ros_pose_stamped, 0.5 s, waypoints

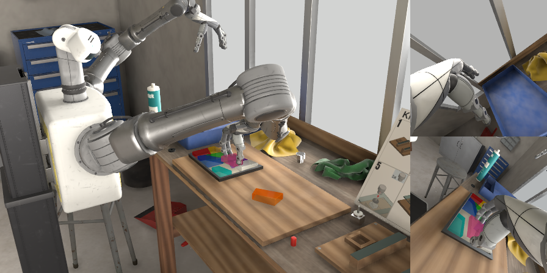R 499 -80 77, 0 8 -100, -4 100 8, 43, tips 13 20 134, 26 80 135, 7 78 136, -11 47 60. L 663 380 332, 0 0 -100, -100 0 0, 104, tips 9 10 133, 25 -112 135, 6 -113 135, -11 -113 131. Camera -117 -1180 688, 39 83 -39, 90 -44 -4
right_pose: {position: {x: 0.4994, y: -0.0804, z: 0.0768}, orientation: {x: 0.020, y: -0.999, z: -0.038, w: 0.000}}
right_gripper: {position: 0.0429}
right_thumb: {thumb_x: 0.0135, thumb_y: 0.0195, thumb_z: 0.1342}
right_index: {index_x: 0.0259, index_y: 0.0796, index_z: 0.1355}
right_middle: {middle_x: 0.0071, middle_y: 0.0776, middle_z: 0.1355}
right_ring: {ring_x: -0.0107, ring_y: 0.0468, ring_z: 0.0603}
left_pose: {position: {x: 0.6629, y: 0.3803, z: 0.3320}, orientation: {x: 0.707, y: -0.707, z: -0.001, w: 0.001}}
left_gripper: {position: 0.1037}
left_thumb: {thumb_x: 0.0088, thumb_y: 0.0099, thumb_z: 0.1331}
left_index: {index_x: 0.0249, index_y: -0.1125, index_z: 0.1348}
left_middle: {middle_x: 0.0065, middle_y: -0.1125, middle_z: 0.1353}
left_ring: {ring_x: -0.0114, ring_y: -0.1132, ring_z: 0.1313}

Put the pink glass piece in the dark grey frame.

right_pose: {position: {x: 0.4950, y: -0.0763, z: 0.0723}, orientation: {x: 0.009, y: -0.999, z: -0.044, w: 0.004}}
right_gripper: {position: 0.0281}
right_thumb: {thumb_x: 0.0144, thumb_y: 0.0414, thumb_z: 0.1301}
right_index: {index_x: 0.0246, index_y: 0.0681, index_z: 0.1334}
right_middle: {middle_x: 0.0066, middle_y: 0.0685, middle_z: 0.1330}
left_pose: {position: {x: 0.6634, y: 0.3798, z: 0.3318}, orientation: {x: 0.707, y: -0.707, z: -0.001, w: 0.000}}
